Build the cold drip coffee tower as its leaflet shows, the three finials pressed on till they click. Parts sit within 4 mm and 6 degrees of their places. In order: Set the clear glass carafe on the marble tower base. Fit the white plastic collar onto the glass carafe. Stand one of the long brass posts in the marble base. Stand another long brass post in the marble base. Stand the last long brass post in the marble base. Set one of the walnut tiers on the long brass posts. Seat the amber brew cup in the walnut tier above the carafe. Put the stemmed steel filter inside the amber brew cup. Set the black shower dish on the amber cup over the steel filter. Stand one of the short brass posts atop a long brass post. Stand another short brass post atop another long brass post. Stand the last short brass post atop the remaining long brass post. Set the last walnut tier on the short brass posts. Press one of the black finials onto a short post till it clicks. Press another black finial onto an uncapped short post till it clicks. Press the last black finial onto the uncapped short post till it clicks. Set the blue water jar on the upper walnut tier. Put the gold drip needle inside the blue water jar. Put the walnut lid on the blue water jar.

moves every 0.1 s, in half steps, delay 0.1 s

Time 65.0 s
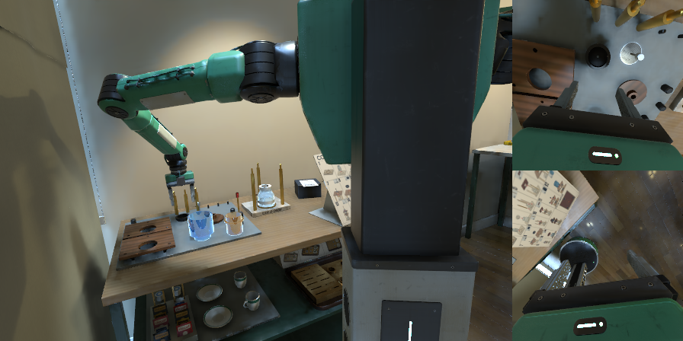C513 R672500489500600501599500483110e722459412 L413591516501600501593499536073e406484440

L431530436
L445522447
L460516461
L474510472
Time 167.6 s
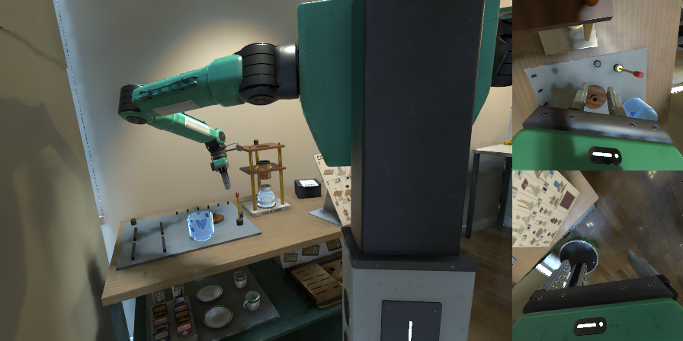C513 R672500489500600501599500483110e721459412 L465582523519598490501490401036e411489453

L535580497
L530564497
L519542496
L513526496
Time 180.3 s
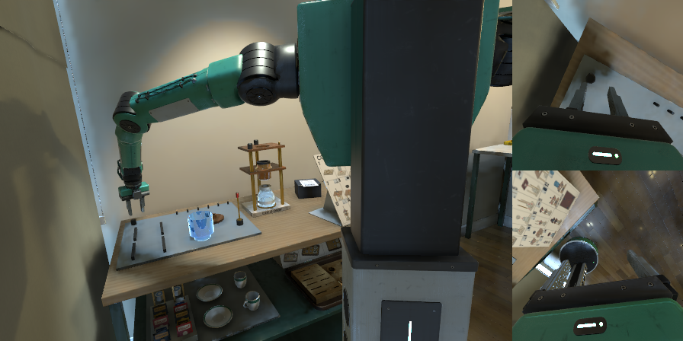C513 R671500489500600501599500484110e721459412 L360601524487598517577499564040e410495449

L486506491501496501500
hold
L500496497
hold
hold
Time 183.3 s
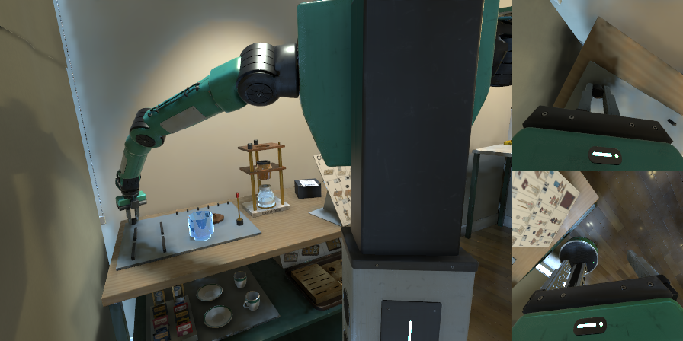C513 R671500489500600501599500483110e721459412 L356610525486598516575500567020e415506455

L545442518
L561440533500504500500
L574442543499504499500
L580444551499506499500
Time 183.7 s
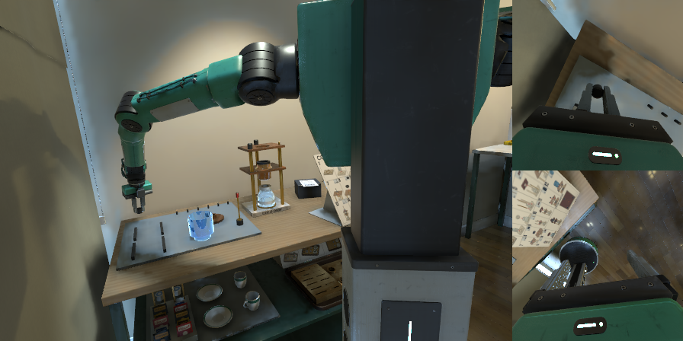C513 R672500489500600501599500483110e721459412 L365598529485598516576500565020e410494450

L582442549500506500500
L585440547501506499500
L586438545501504499500
L586438542500504500500
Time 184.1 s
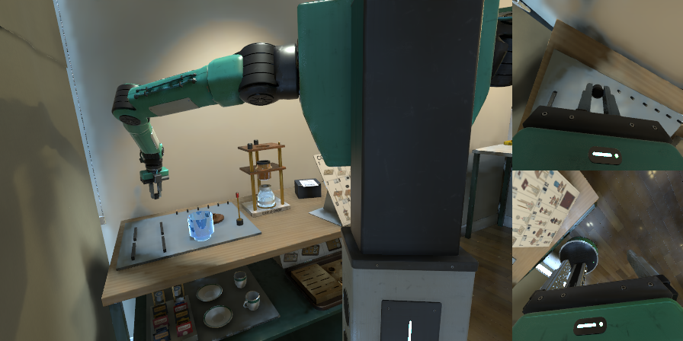C513 R672500489500600500599500484110e721459412 L382586539486598517578500562020e409489449

L588438541500506500500
L589438537499506499500e506486519
L591438533499506499500e508486520
L591438530500506500500e508488520
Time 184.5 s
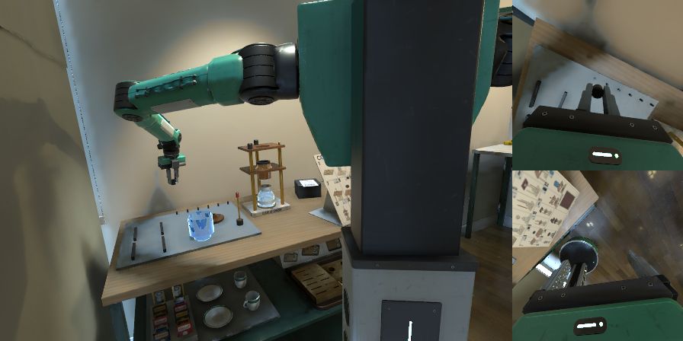C513 R672500489500600501599500484110e721459412 L401573548487598517581500559020e410486451

L591438527500506500500
L591436524501506499500
L593436523501506499500
L594438519500506500500
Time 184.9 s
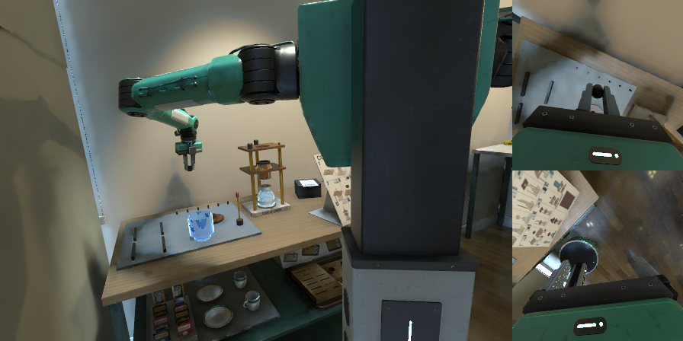C513 R672500489500600501599500484110e721459412 L420560554488598518583500555020e411484454

L594436516500506500500
L594438513499506499500
L593436511499506499500e520484539
L595438507500506500500e523484539
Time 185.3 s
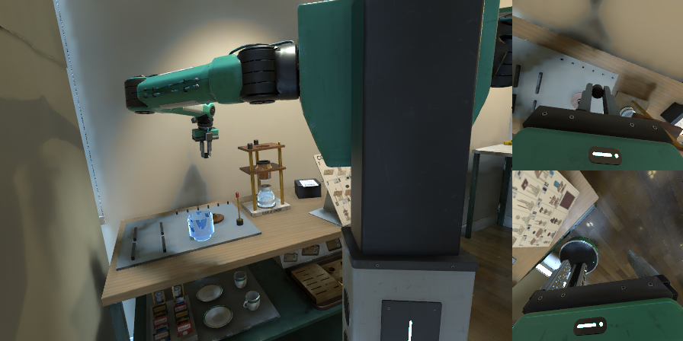C513 R672500489500600501599500483110e721459412 L440547558489598519586500552020e414482460

L592438504500506500500e526484539
L583444501500504500500e523488536
L572450498500504500500e522486532
L564460495500504500500
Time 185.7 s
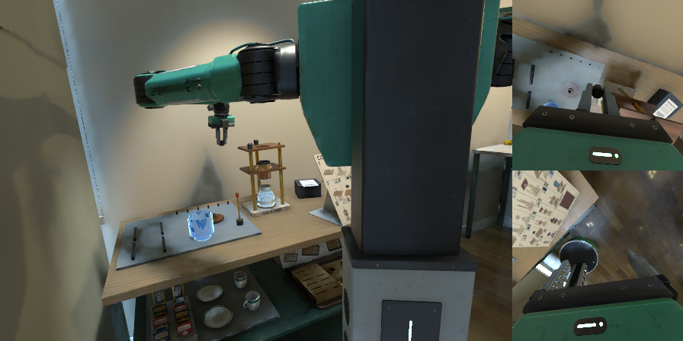C513 R672500489500600501599500484110e721459412 L459534559489598519588500548020e418479468

L561468492500504500500
L572472490500504500500
L590474487500506500500
L604476485500506500500e538490547
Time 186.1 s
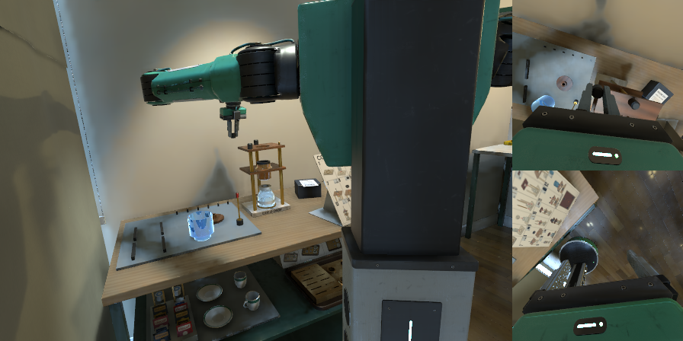C513 R672500489500600501599500484110e721459412 L473527558490598519589500546020e422477473

L610480482501506499500e542488548
L611492475501506499500e544490547
L607502471499506499500e547496547
L601508468499506499500e548500545
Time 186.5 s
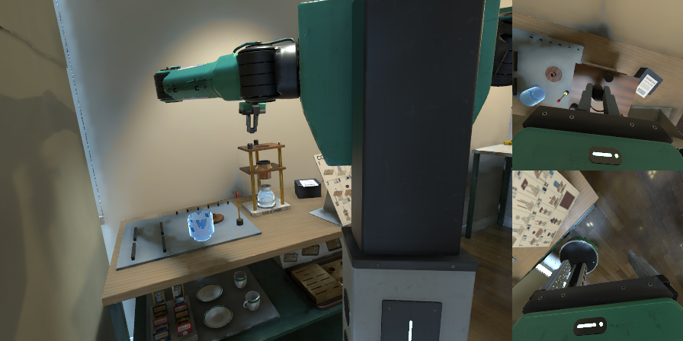C513 R672501489500600501599500483110e721459411 L496524554490597520591500542020e430475482

L596514468500506500500e548500543
L580514471500506500500
L563508477
L543506482501502499500
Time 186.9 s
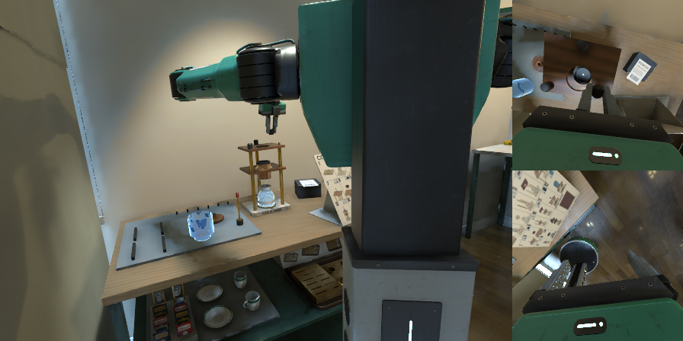C513 R672500489500600501599500484110e721459411 L516526548491598520593501538020e440474491

L527504488501502499500
L513500493
hold
hold
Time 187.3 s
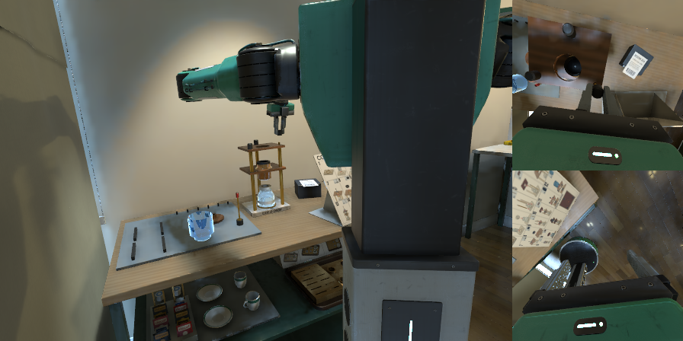C513 R672500489500600501599500484110e721459411 L523527546492598521593500536020e443475494

hold
hold
hold
L494500497
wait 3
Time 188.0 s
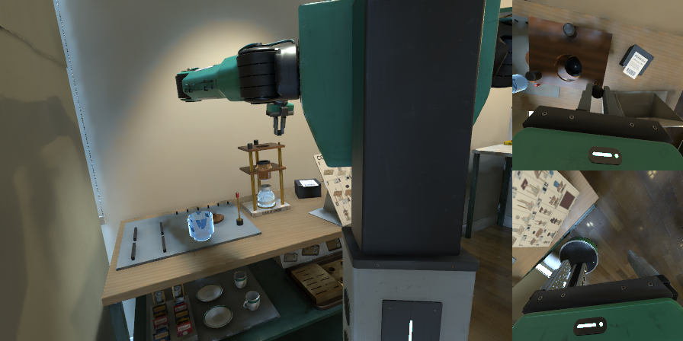C513 R672500489500600501599500483110e721459411 L523527546492598520593500537020e443475493

L497510497
L497520497
L496526498
L496524498499500499500
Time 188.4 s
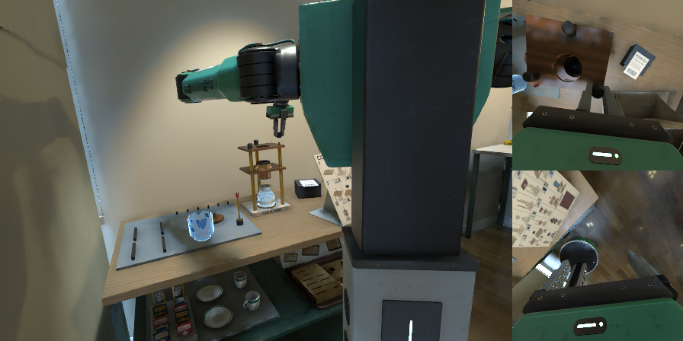C513 R672500489500600501599500483110e721459411 L522530546492598520593500536020e443476493

L497522497
L497520497
L499518499
L499514499
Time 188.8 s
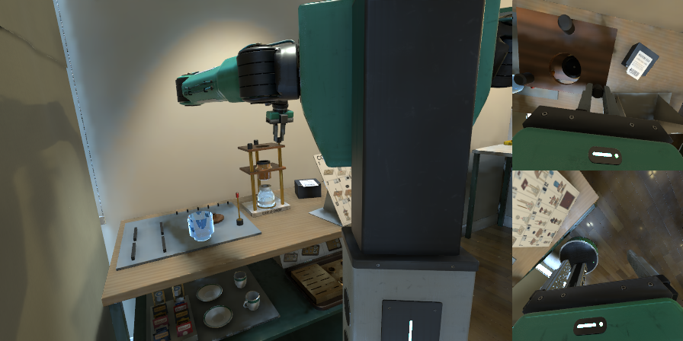C513 R672500489500600501599500484110e721459411 L522535546492598520593500537020e442479493

L500512497
L500512497
L499510499
L497516497
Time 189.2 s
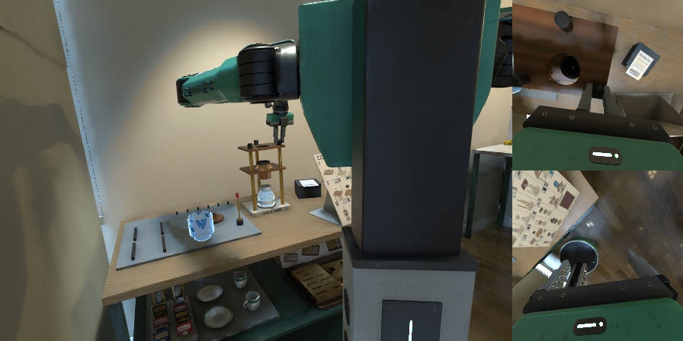C513 R672500488500600501599500484110e721459411 L522537546493598520593500537020e442480493

L497520500
L497524500
hold
L496522498
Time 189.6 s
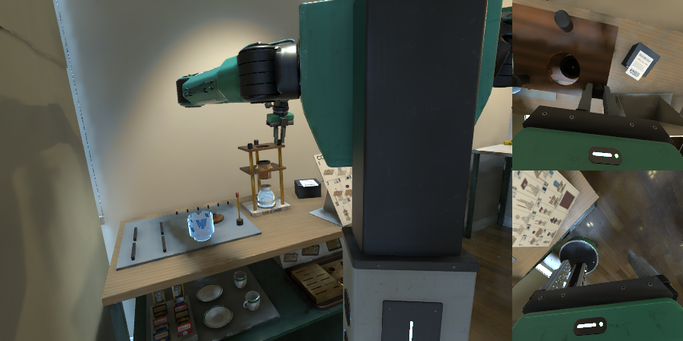C513 R672500488500600501599500484110e721459412 L522538546492598521593499537020e443480493

L496516498e503498503
L496510498
L496502498
L497496497
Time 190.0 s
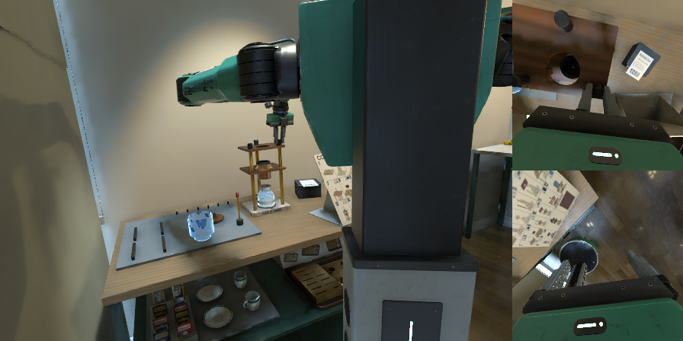C513 R672501489500600501599500484110e721459412 L522538546492598520593500537020e443479493

hold
hold
L499494496
hold
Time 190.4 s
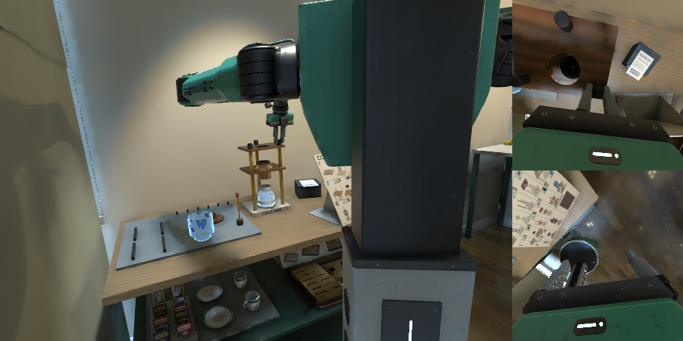C513 R672500489500600501599500484110e721459411 L522537546493598520593500537020e442479493

hold
L499498499
L499500499
L499504499
L499504499500500500513
hold
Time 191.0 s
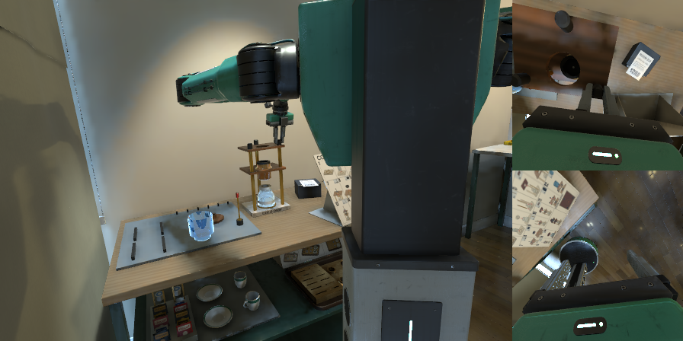C513 R672500489500600501599500484110e721459411 L522538546493598520593500537020e442479493

L499502499
hold
L500488497
L499470496
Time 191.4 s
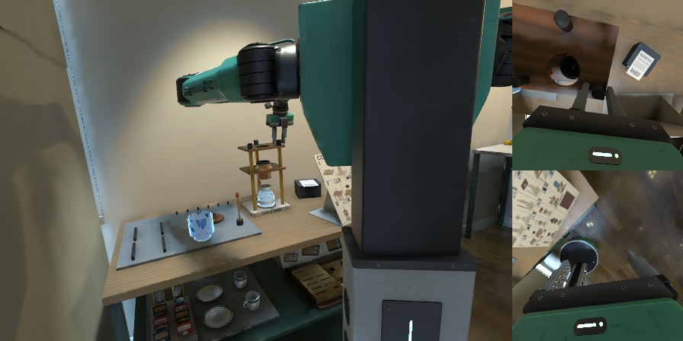C513 R672500489500600501599500483110e721459411 L522538546493598520593500537033e442479493

L497452497
L493440496
L482446490500500500540
L462462480497500500540
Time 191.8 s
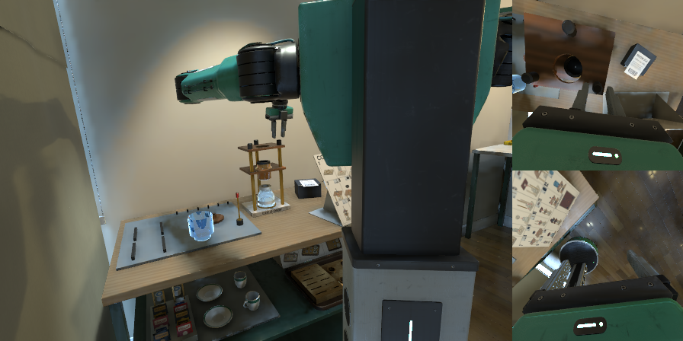C513 R672500489500600501599500484110e721459411 L522529546493598520593500537033e442476493

L442482470496500498540
L423496459494500497540e442496447
L411502452494500497529
L406500446493500498500
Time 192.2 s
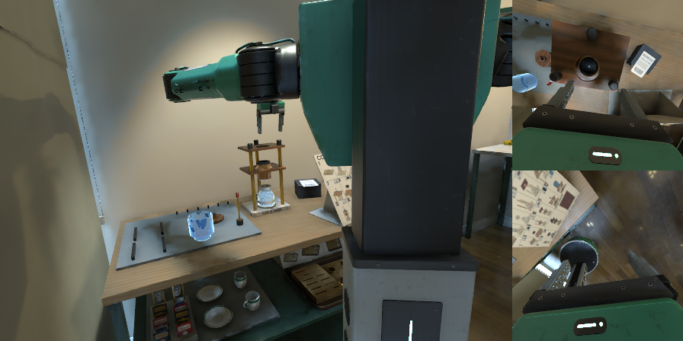C513 R672501489500600501599500484110e721459411 L510525540493598517593500536099e432475485

L404502442493500498500
L406502438493500498500
L411502438493500498500
L421502442494498497500
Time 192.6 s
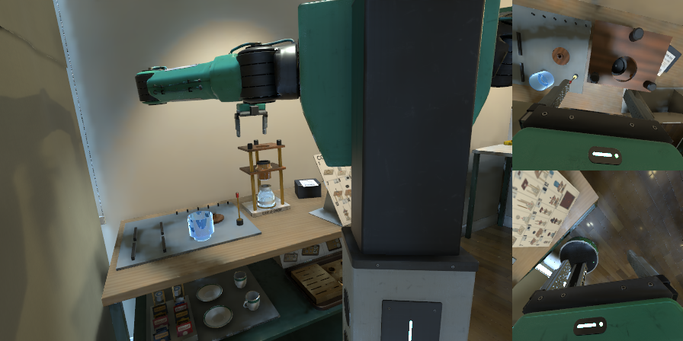C513 R672500489500600501599500483110e721459411 L490525528495599513593500536106e417477466

L435504451496498498500
L449506460496500498500
L459518465
L463536466497500500500
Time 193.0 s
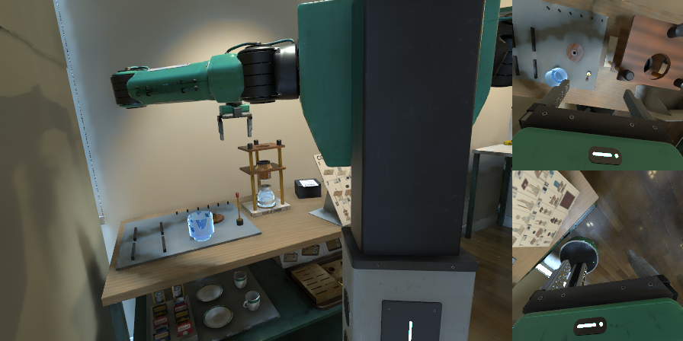C513 R672500489500600501599500483110e721459412 L476526518497599510593499537106e409479450

L460556461496500501500
L455572452494500500500
L448582447496500498500
L447584446496500498500
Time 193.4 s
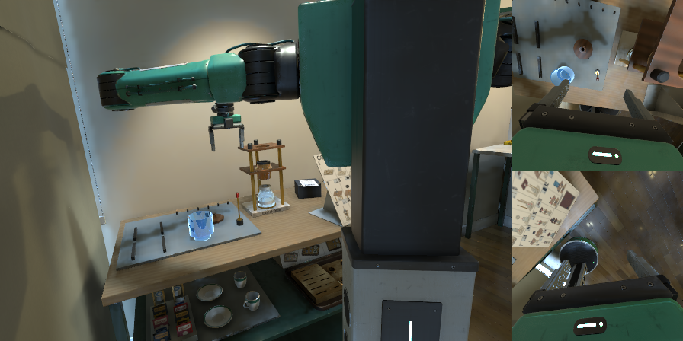C513 R672500489500600501599500484110e721459412 L467538510497600507593500536106e405480438

L449584446496500498500
L452582446496500498500
L451582445
Re500500503 L451582445496498498500e496498455
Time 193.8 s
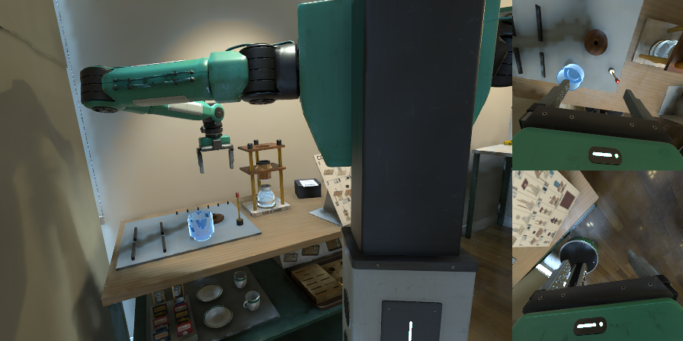C513 R672500489500600501599500483110e721459412 L456556499499600504593500536106e402480424

L452582443e497500462
L455578446496500498500
L461570449
L469556458
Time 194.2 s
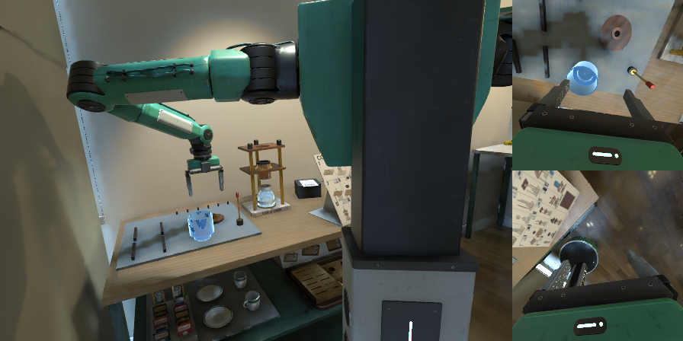C513 R672500489500600501599500484110e721459412 L446574488500600501593500537106e402479415

L478540468499500499500
L485526478
L491514487
hold
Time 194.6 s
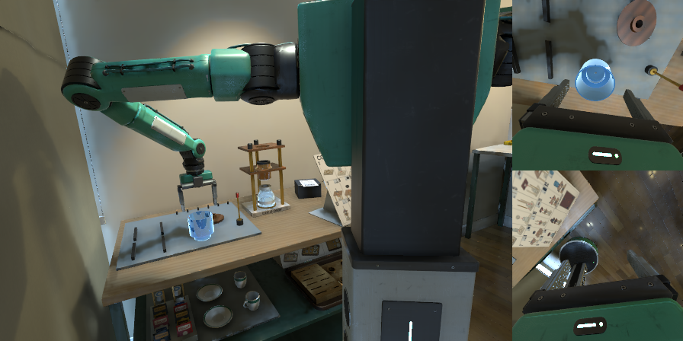C513 R672500489500600501599500483110e721459412 L441584481501600499593499537106e402478413

hold
L501498499
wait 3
L501498499
hold
L501498499
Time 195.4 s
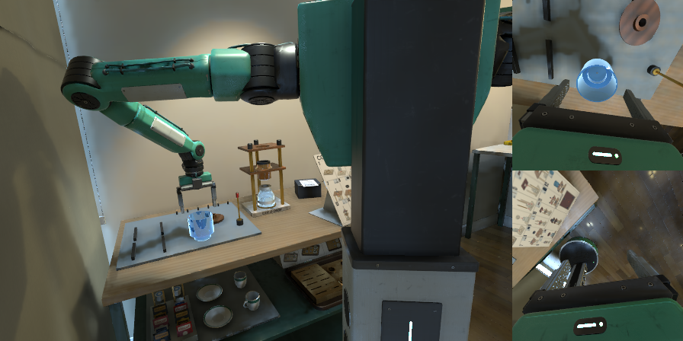C513 R672500489500600501599500484110e721459412 L441585480501600499593499537106e402478413

L501498499
hold
L501502499
L500516494
L500532492
L500546494501500501500
